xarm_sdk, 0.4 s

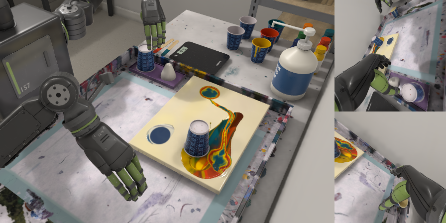R 545 -146 184, 0 0 -100, 100 0 0, 96, tips 15 -12 123, 21 106 124, 4 106 125, -13 107 122, -28 104 102. L 263 365 171, 0 1 -100, -70 71 0, 78, tips 15 0 124, 21 -93 125, 5 -93 125, -13 -94 121, -28 -95 107. Base. Camera 825 -416 738, -38 62 -69, 84 54 2
right.set_servo_cartesian([545.3, -146.2, 183.9, -180.0, 0.1, 90.0])
right.set_gripper_position(850)
right.move_thumb(15.0, -12.0, 123.1)
right.move_index(21.1, 105.6, 124.2)
right.move_middle(4.0, 106.3, 125.3)
right.move_ring(-12.5, 106.7, 121.6)
right.move_little(-28.1, 104.3, 102.2)
left.set_servo_cartesian([263.1, 364.5, 171.5, 179.8, 0.3, -135.4])
left.set_gripper_position(695)
left.move_thumb(15.0, 0.2, 124.4)
left.move_index(21.5, -93.2, 125.1)
left.move_middle(4.5, -93.4, 125.2)
left.move_ring(-12.6, -94.0, 121.4)
left.move_little(-27.8, -94.7, 107.2)
base.move(0.0, 0.0, 0.0)

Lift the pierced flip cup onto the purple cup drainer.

right.set_servo_cartesian([546.0, -146.3, 183.3, -179.9, 0.0, 90.0])
left.set_servo_cartesian([344.8, 304.7, 170.1, 180.4, 0.1, -135.0])
left.set_gripper_position(696)
left.move_thumb(15.1, 0.1, 124.4)
left.move_index(21.4, -94.1, 125.8)
left.move_middle(4.6, -93.6, 125.2)
left.move_ring(-12.5, -94.1, 121.3)
left.move_little(-27.7, -94.7, 107.3)
base.move(0.1, 0.1, 0.0)
